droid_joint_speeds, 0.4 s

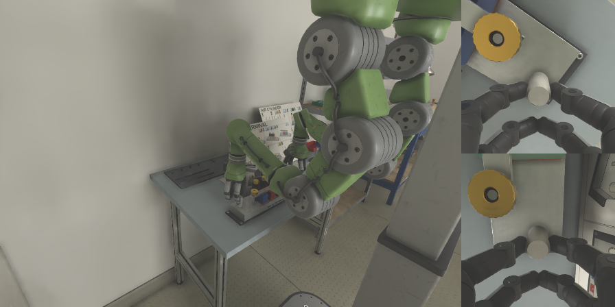R joints -5 -18 20 111 120 148 125, 363 -172 70, 0 0 -100, 100 1 0, 16, tips 18 -16 146, 18 16 146, -18 6 143, -18 -5 142. L joints -6 -28 43 94 128 138 76, 378 165 70, 0 0 -100, -53 85 0, 16, tips 18 16 146, 18 -16 147, -18 -6 143, -18 6 143. Torso joints 778. Base. Camera -143 639 551, 70 -59 -40, -63 -77 4

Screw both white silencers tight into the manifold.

[-0.03, 0.02, -0.15, 0.16, -0.07, 0.09, 1.33, 0.99, 0.000, -0.014, 0.007, -0.001, 0.018, 0.010, 0.000, 0.017, 0.008, 0.000, -0.016, 0.008, -0.08, -0.12, 0.29, -0.23, 0.07, -0.10, -1.22, 0.99, 0.000, 0.014, 0.006, 0.000, -0.017, 0.008, 0.000, -0.018, 0.007, 0.000, 0.018, 0.007, -0.004, 0.000, 0.000, 0.000]
